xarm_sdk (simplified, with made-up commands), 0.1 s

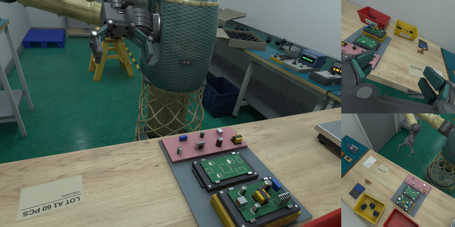R 628 -268 253, 77 19 -61, 30 -95 9, 112. Camera 1141 -246 441, -81 17 -56, 14 98 11
arm.set_servo_cartesian([628.3, -267.8, 252.6, 171.5, -51.8, 24.3])
arm.set_gripper_position(849)

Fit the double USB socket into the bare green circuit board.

arm.set_servo_cartesian([635.2, -237.8, 240.3, 173.6, -49.4, 22.2])
arm.set_gripper_position(850)
